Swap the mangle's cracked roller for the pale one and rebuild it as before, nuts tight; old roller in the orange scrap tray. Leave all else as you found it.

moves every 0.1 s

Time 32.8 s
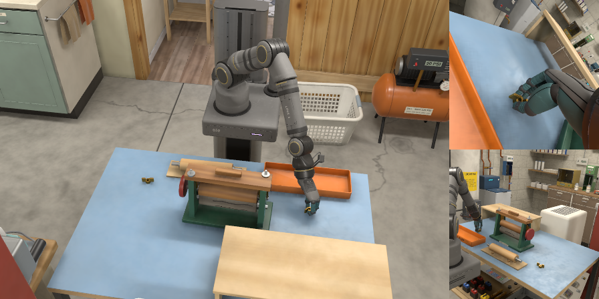C543 R566787489500600500526500403011t513526605i520548606m506550605e535688568

Rt501502500i500498500m500499500
Rt500499500i500501500m500501500
Rm500501500
Rt500498500i500502500m500502500
Rt500498500i500503500m500503500
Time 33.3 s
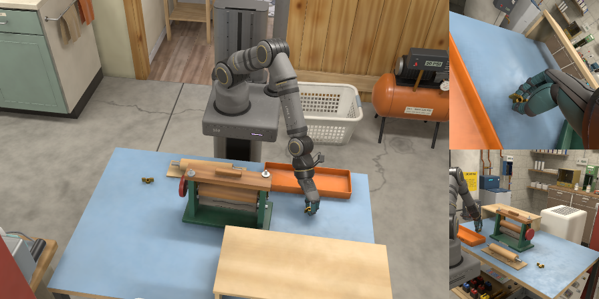C543 R566787489500600500526500403015t512524605i521550606m506552606e535688568

Rt500495500i500508500m500506500
Rt500490500i499513499m500511500
Rt500486499i499515499m500514499
Rt500483499i500517499m500517499
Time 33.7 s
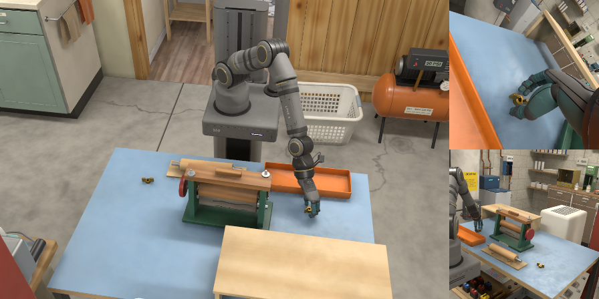C543 R566787489500600500526500403039t512513605i520564605m506564605e535688568

Rt500483500i500517500m500517500
Rt500490500
hold
hold
R499497500
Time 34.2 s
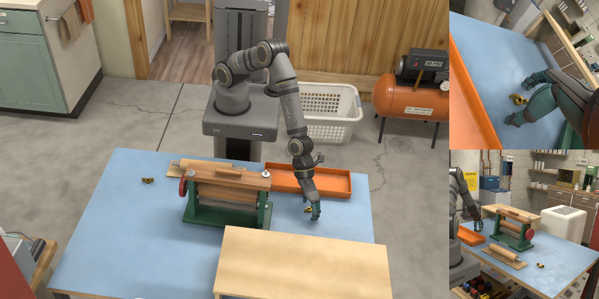C543 R566787489500600500526500403066t512501605i520578606m506579605e535688568

R499486500
R498471500
R494451500
R489435500500502500500
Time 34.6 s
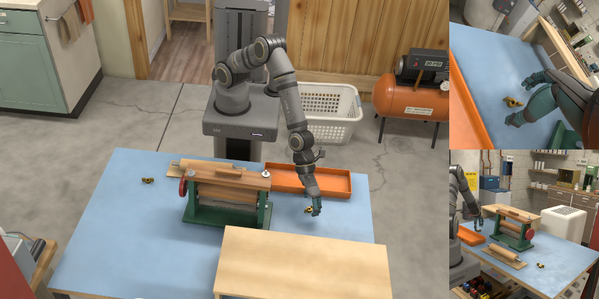C543 R566779489500600500526500403066t512500604i520578606m506579605e531684571

R480426499500503500500
R471425498500505500500
R460430498501508500500
R450436497501510500500
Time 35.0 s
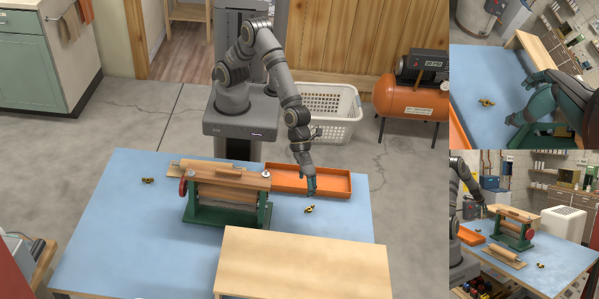C543 R560758489500600499522499402066t512500604i520578606m506579605e521674579

R440445497501512500500
R432454497500513500500
R426465497500514500500
R421475496500515500500
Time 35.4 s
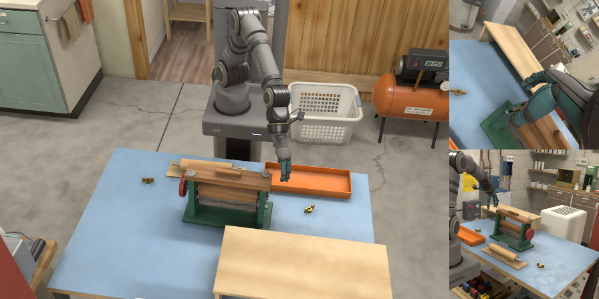C543 R536738488500600499506499400066t512500604i520578606m506579605e512669586

R419486495501515500500
R419496496501515500500
R427507496500514500500
R438517497500512500500
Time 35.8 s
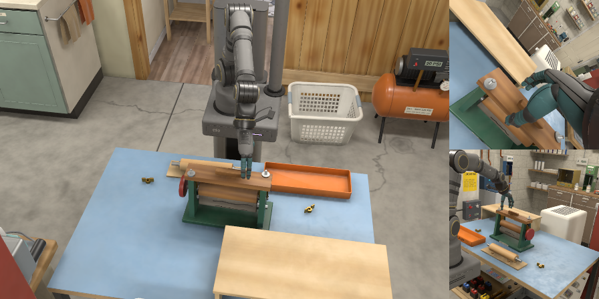C543 R513735486501600500491500400066t512500604i520578606m506579605e507668588

R459525498500508500500
R477527499
R491520500
hold
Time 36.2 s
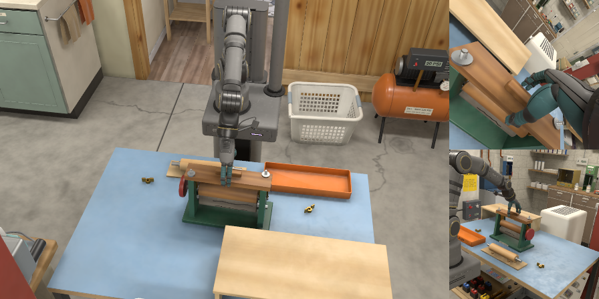C543 R499744486501600500482500402066t512500604i520578606m506579605e506669585

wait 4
R500500499
hold
hold
hold
Rt500503500i500498500m499497500
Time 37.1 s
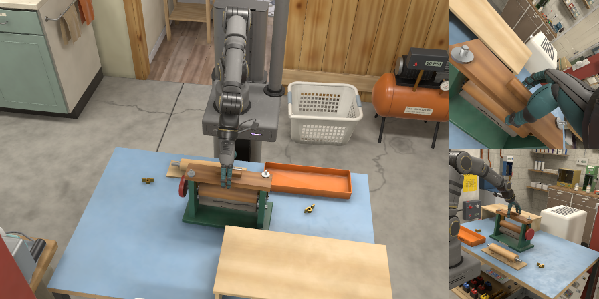C543 R500744486500600500482500402066t512501604i520578606m506579605e506669585

Rt500505500i500496500m499495500
Ri500496500m500495500
Rt500505500i500496500m500495500
Rt500505500i500496500m500495500
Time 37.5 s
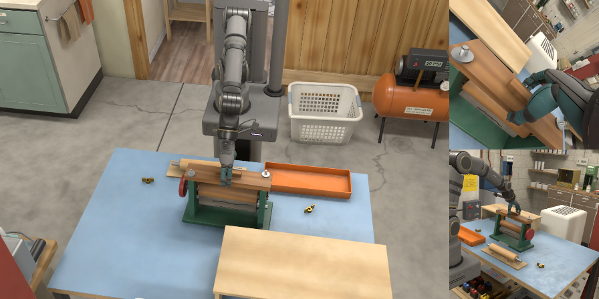C543 R500744486500600500482500402057t512505604i520574606m505574605e506669585

Rt500505500i500496500m500495500
Rt500499500i500496500m500500499
Rt500505500i500498500m500497499
Rt501517499i499494500m500492499
Rt502528496i499489499m500488498
Rt502529495i499487499m500487498
Rt502529494i499486498m500485497
hold
hold
Ri499486499m499485497
hold
hold
Rt503528494
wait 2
R500500500500501500500t502528494
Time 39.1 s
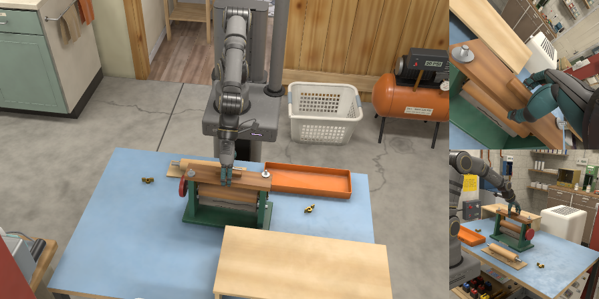C543 R500744486500600500482500402050t513509605i520571605m505571605e506669585

hold
hold
hold
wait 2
R499499500500499500500
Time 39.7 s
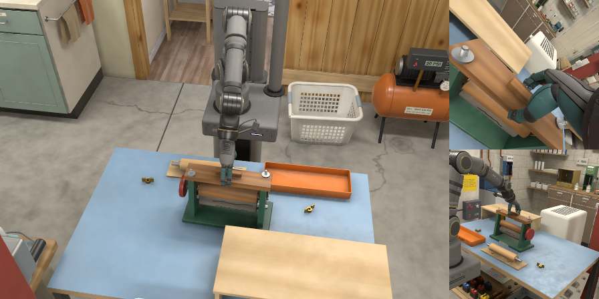C543 R500744486500600500481500402050t512509604i520571605m505571605e506669585

hold
R499497500
R499495500
R499493500
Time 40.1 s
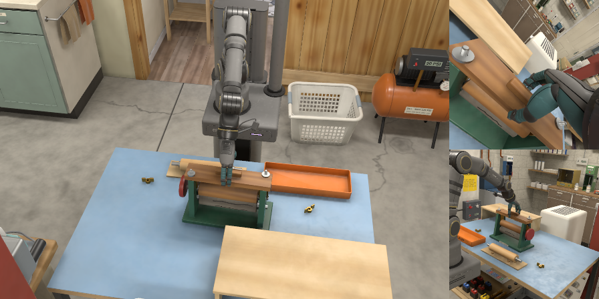C543 R500744486500600500482500402050t513509604i520571605m505571605e506669585

R499492500
hold
R500495500
hold
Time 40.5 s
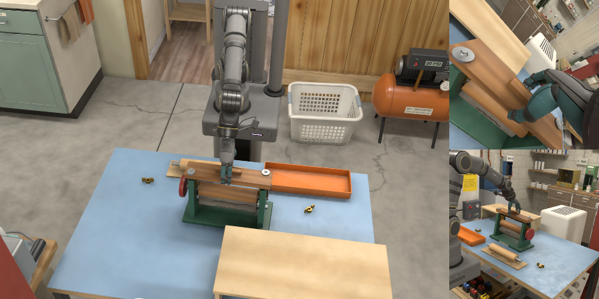C543 R500742486500600500482500402050t513509604i520571605m505571605e506669586

hold
R499499500
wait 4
R499499501
hold
hold
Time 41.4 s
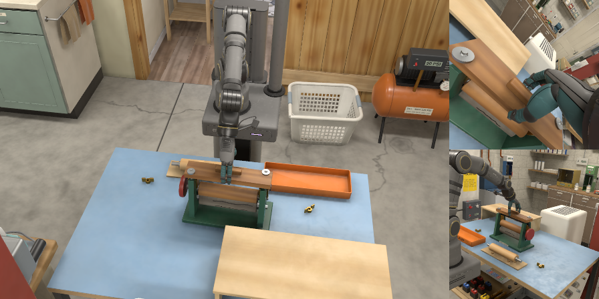C543 R500742486500600500482500402050t513509604i520571605m505571605e506669586

hold
R499498500
R499496499500499500500
R499491499
R499487500
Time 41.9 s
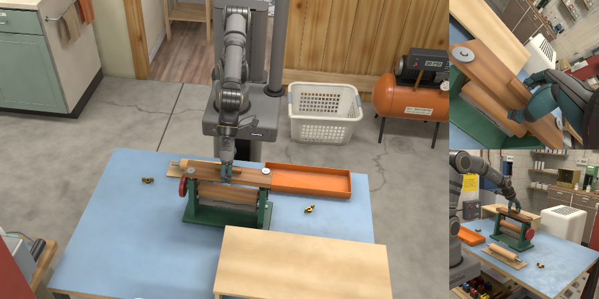C543 R499741486500600500483500402050t513509604i520571605m505571605e506669586

R499481500
R499476500
R498469500
R494463501500499500500
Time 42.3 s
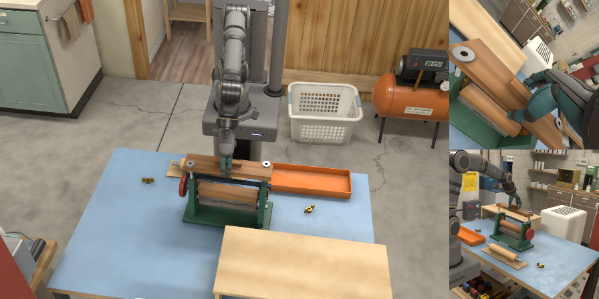C543 R499732486500600500483500401050t513509604i520571605m505571605e505668588

R478462505500496500500
R459463509500492500500
R440470512500488500500
R429477514500486500500
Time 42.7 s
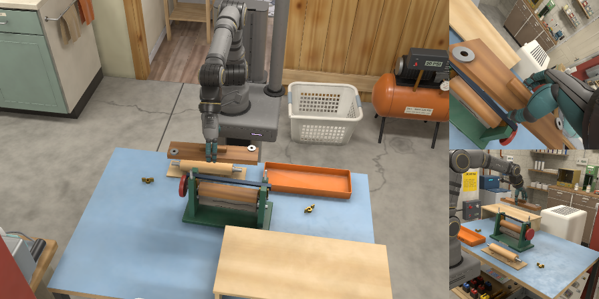C543 R485721489500600500492500400050t513509605i520571605m505571605e502667591

R423488516500484500500
R421497517500484500500
R420509517500484501500
R422519516500484501500
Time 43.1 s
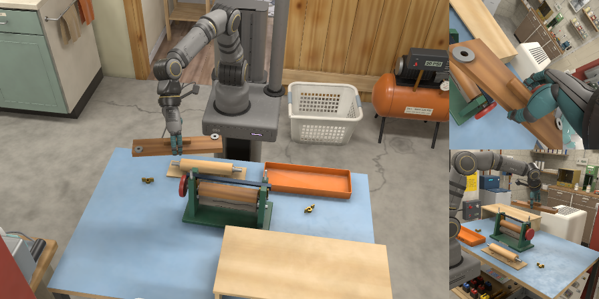C543 R459721494500600500510500401050t513509605i520571605m505571605e496669587

R427532515500485501500
R433543514500486500500
R441554512499488500500
R450562511499490500500
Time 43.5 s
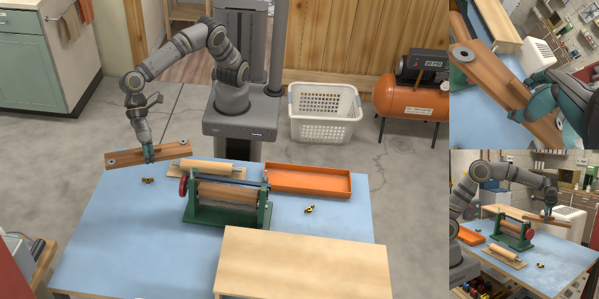C543 R437736499500600500526500404050t513509604i520571605m505571605e484675578

R460569509499492501500
R469574507500494501500
R478578505e474530481
R485579504500497500500e477532482
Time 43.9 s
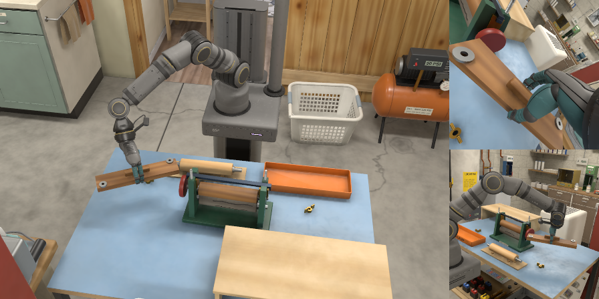C543 R426761501500600500533500406050t513509604i520571605m505571605e473685571

R492576503
R496569502
R499553501
R500537500
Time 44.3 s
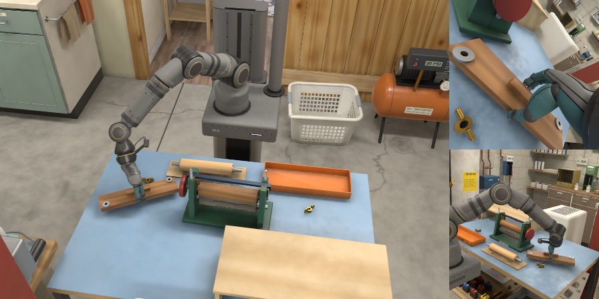C543 R425784501500600500534500406050t513509605i520571605m505571605e466696566

R501519500
R500508500
R500501500
hold
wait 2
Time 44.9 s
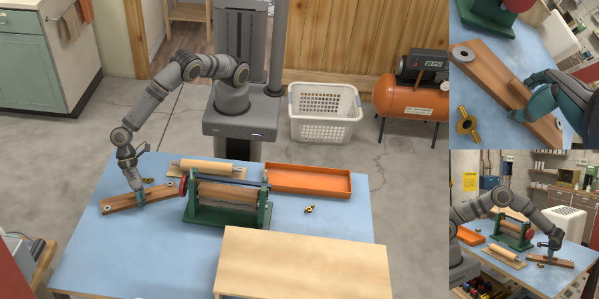C543 R425787501500600500534500406052t513507604i520572605m505572605e465698565

R500500500t502521496i499489499m500489498
Rt501507500i500496500m500496500
Rt500499500i500501500m500501500
Rt500499500i500502500
Rt500499500i500502500m500502500
Rt500498500i500502500m500502500
Rt500494500i500505500m500506500
Rt500494500i500506500m500506500
Rt500496500i500503500m500503500
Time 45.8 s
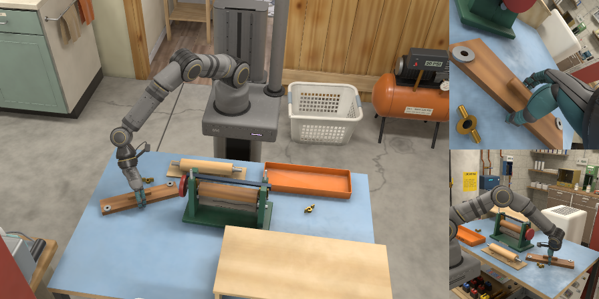C543 R425787501500600500534500406064t513502604i520578605m505578605e465698565

Rt500499500i500499500
R500498500i500499500m500499500
R500487500
R500473500
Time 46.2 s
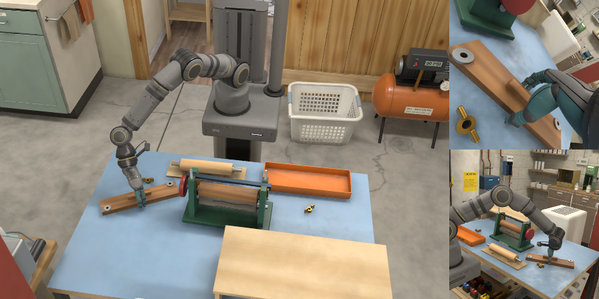C543 R425785501500600500534500406065t513501604i520578605m505578605e465697566

R502454499
R506441499500501500500
R513432498500503500500
R521429496500505500500
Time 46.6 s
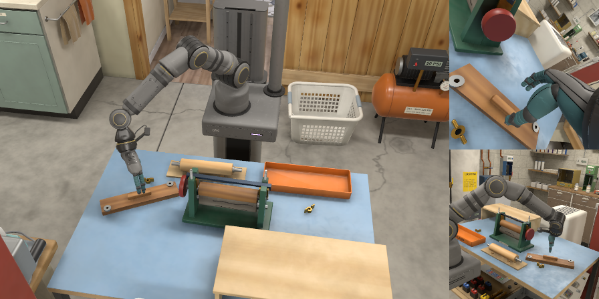C543 R427765501499600500532500405065t513501604i520578605m505578605e471689569

R531431494501507500500
R540435491501508500500
R550443489500510500500
R556450488500511500500
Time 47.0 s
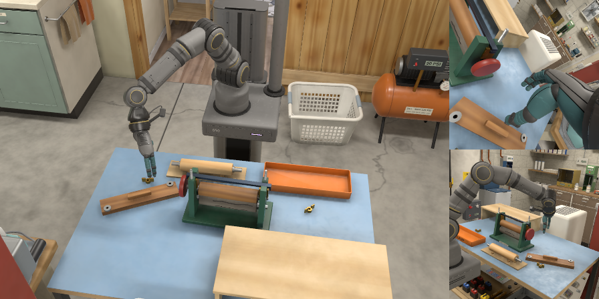C543 R441744498499600500522500403065t513501604i520578605m505578605e483677576

R563459487500513499500
R567466486500514499500
R570475485500515499500
R572482484500515500500
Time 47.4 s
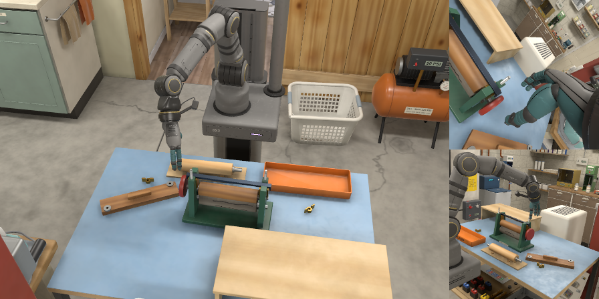C543 R464733493499600500506500400065t513501604i520578605m505578605e495670585

R574491484500515500500
R574498484500515499500
R572509484500515499500
R565519486499514499500
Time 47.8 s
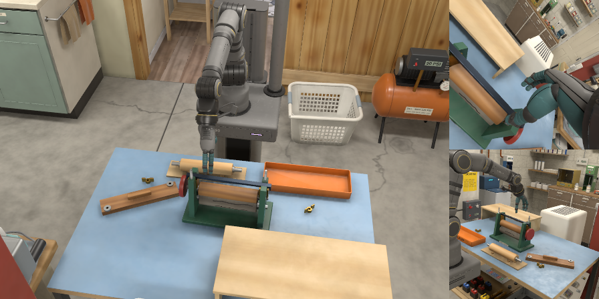C543 R489734488500600501489501401065t513501604i520578605m505578605e502668589

R549525489499510500500
R531526493499507500500
R515519496
hold
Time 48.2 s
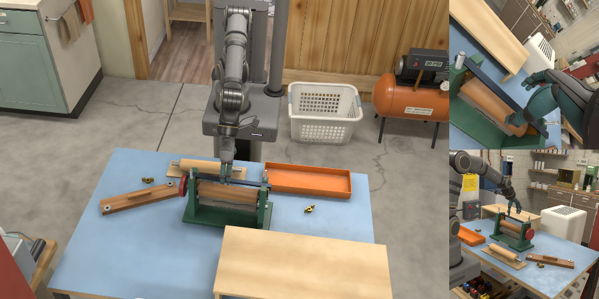C543 R499741486499600500481500402065t513501604i520578605m505578605e506669586

R501504500
hold
R499500500
hold
R498503500t500506500i500495500m500494500
R498510499500500499500t500511500i500489500m500489500
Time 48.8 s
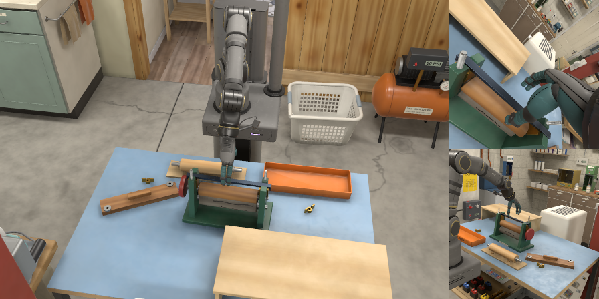C543 R500742486500600500481500402063t513502605i520577605m505577605e507669586

R498515499t500512500i500489500m500488500
R499518500t500511500i500489500m500488500
R499514500t500511500i500489500m500490500
R500509500i500495500m500495500
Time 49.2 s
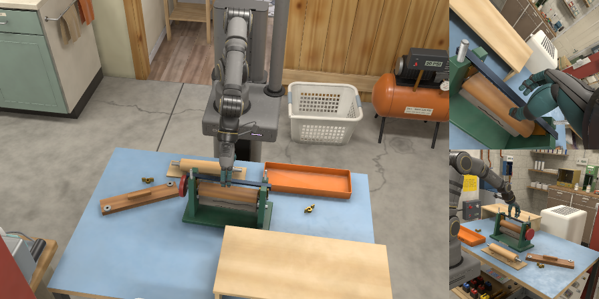C543 R499747486500600500481500402035t513515605i520563606m505562605e507670584

Rt500503500i500495500m500496500
Rt500499500i500498500m500499500
Rt500505499i500495499m500496499
Rt500502500i500499500m500499500
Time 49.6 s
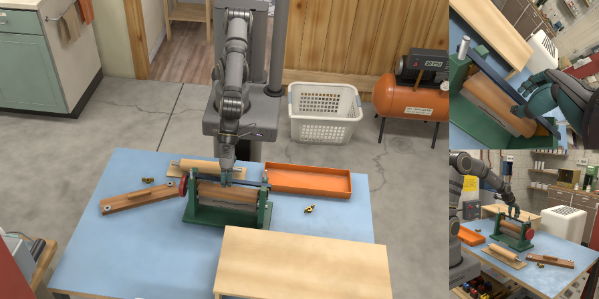C543 R499748485500600500481500402027t513519605i520558605m505558605e507670583

Rt500504499i500498499m500498499
Rt500503500i500496500m500496500
Rt500504500
Rm500496501
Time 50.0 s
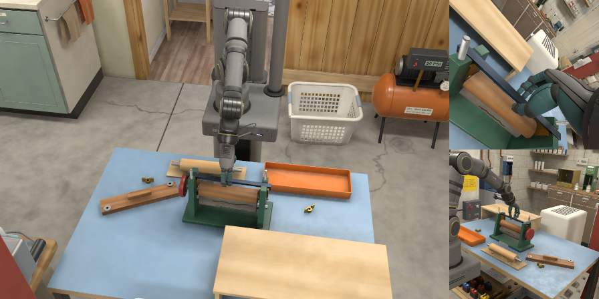C543 R499748486500600500481500402018t513524604i520554605m505554605e507670583

Rt500503500i500496500m500496500
Rt500503500i500496500m500495500
Rt500504500i500496500m500495500
Rt500499500m500497500
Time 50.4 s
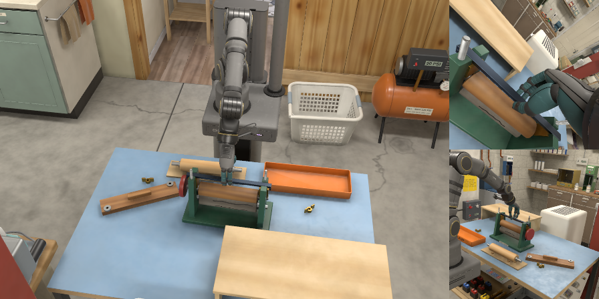C543 R499748485500600500481500402012t513526605i520550605m505550606e507670583

Rt500503499i500499499m500499499
Rt500508498i499497499m500497498
Rt501510497m500497498
Ri499496499m500496498
Ri499495499m500495498
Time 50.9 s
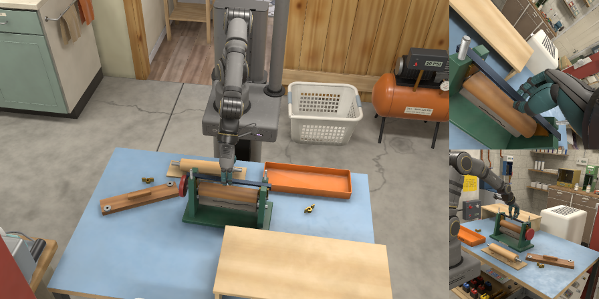C543 R499748485500600500481500402011t513527604i520550605m506550605e507670583

hold
hold
R499490500
R499479500
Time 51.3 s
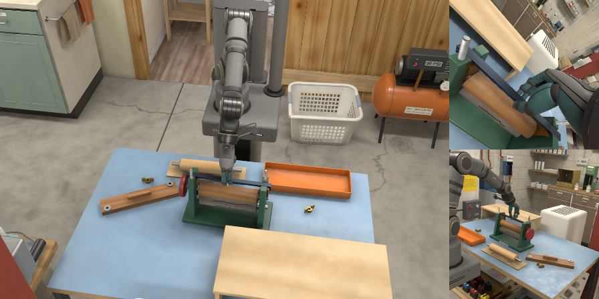C543 R499748486500600500481500402010t513527604i520550606m506550605e507670584

R501461499500499500500
R506446499500498500500
R519438497500496500500
R533439494501493500500
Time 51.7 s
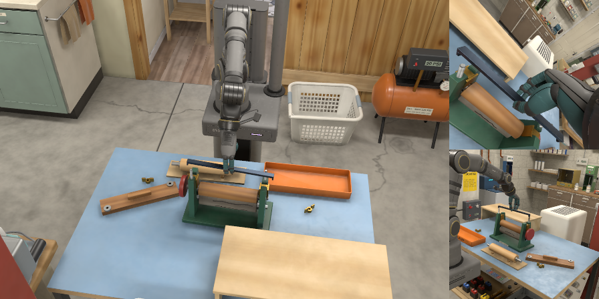C543 R502733485500600500483500402010t513527604i520550606m506550605e506668588

R550451491501490500500
R563468488501487500500
R572487487501485500500e519507483
R575502487501484500500
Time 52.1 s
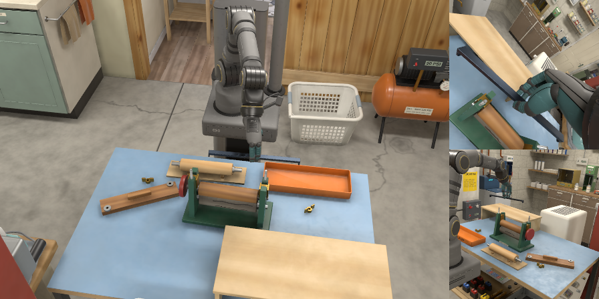C543 R518720482500600501494501400010t513527604i520550606m506550605e510669585

R574516487500484499500
R571527487500485499500
R567537488500486499500
R563544489500487500500
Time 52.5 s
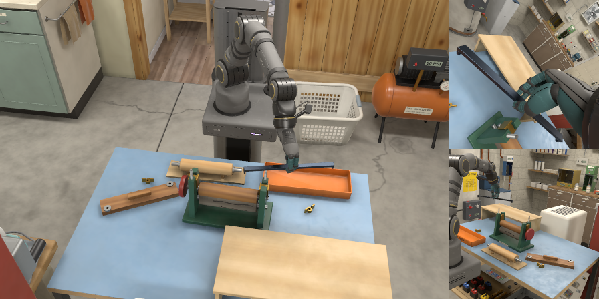C543 R546728477500600502514502401010t513527604i520550606m506550605e517674577

R557552490500488500500
R550558491500490499500
R543564493500491499500
R535569494500493499500
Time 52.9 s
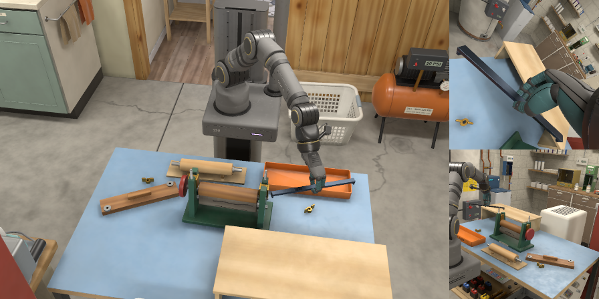C543 R564747474499600503526503404010t513527604i520550606m506550605e525682568

R527572496500494499500
R519575497500496500500
R510572498
R504566499
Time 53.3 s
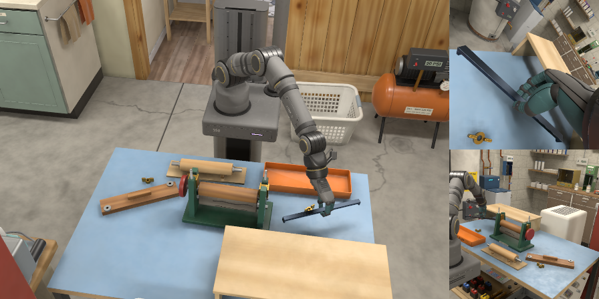C543 R572771473499600503532503405010t513527604i520550606m506550605e531693561

R500550500499499499500
R499535500
R498518500
hold
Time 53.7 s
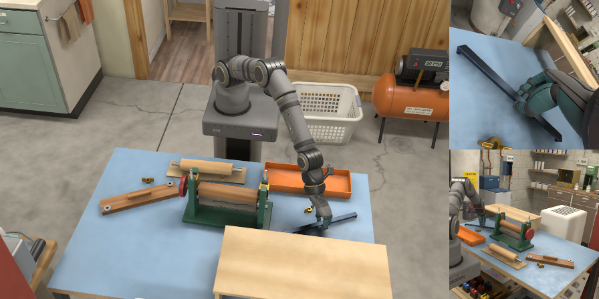C543 R573786473500600503533503406010t513527604i520550606m506550605e533700557

hold
hold
R499500500t500506499i500497499m499497499
Rt500502500i500499500m500499500
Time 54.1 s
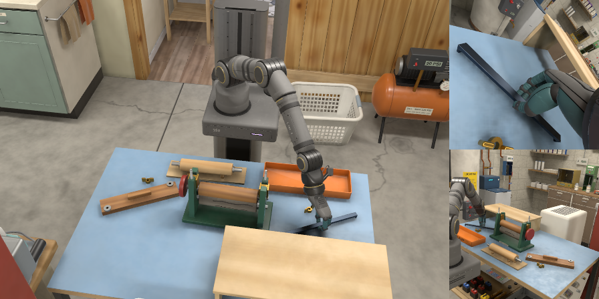C543 R573786473500600502533502406010t513527604i520550606m506550605e533700557

Rt500499500i500501500m500501500
Ri500502500m500502500
Rt500499500i500502500m500502500
Rt500498500i500503500m500503500
Rt500494500i500507500m500507500
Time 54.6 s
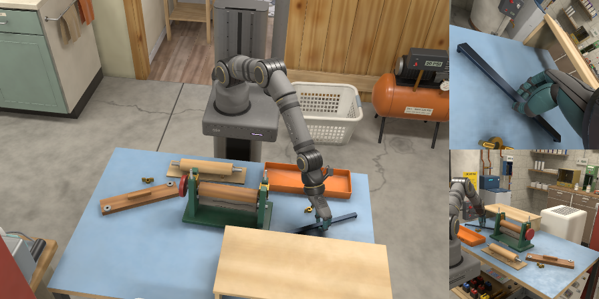C543 R573786473500600502533502406015t513525604i520552606m506552605e533700557

Rt500488500i500512500m500512500
Ri500512500m500512500
hold
hold
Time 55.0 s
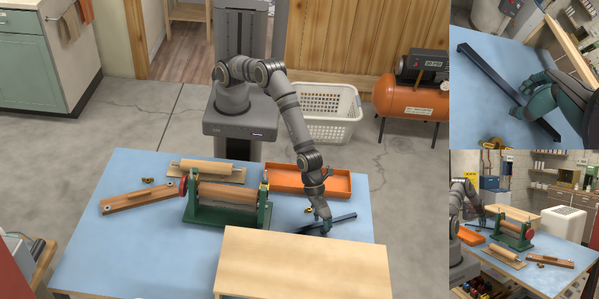C543 R573786473500600502533502406038t513514604i520565606m506565605e533700557

hold
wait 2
R499497500
R499487500
R498473501
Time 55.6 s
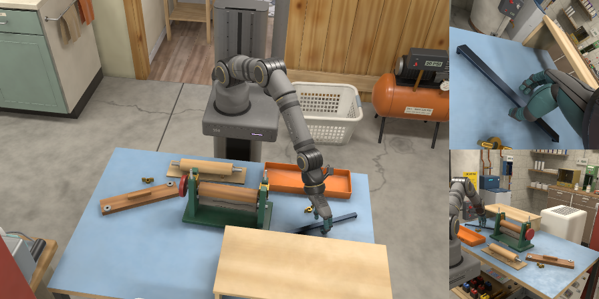C543 R573784473500600502533502406041t513513604i520566606m506566605e532699557

R492455502500496500500
R484441503500490500500
R474434504500484500500
R466432505500479500500
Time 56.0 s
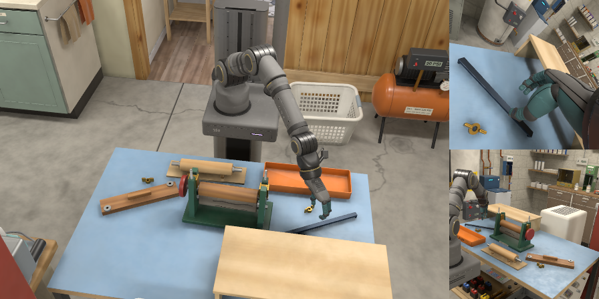C543 R567766473499600502544502410041t513513604i520566606m506566605e525690560

R459433507500474499500
R455435508500471499500
R450438509500468499500
R447442509500465499500
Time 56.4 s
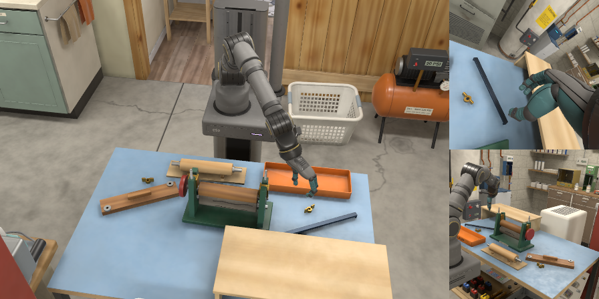C543 R552744476499600501571502429041t513513604i520566606m506566605e507682564

R443450509500463499500
R441460510500462499500
R445480509500465499500
R453501508500470499500
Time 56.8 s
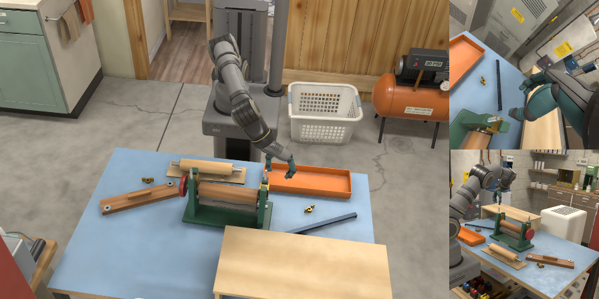C543 R534733479499600500593501464041t513513604i520566606m506566605e495683563

R466527506500478499500
R477545504500485499500
R488549502
R494542501
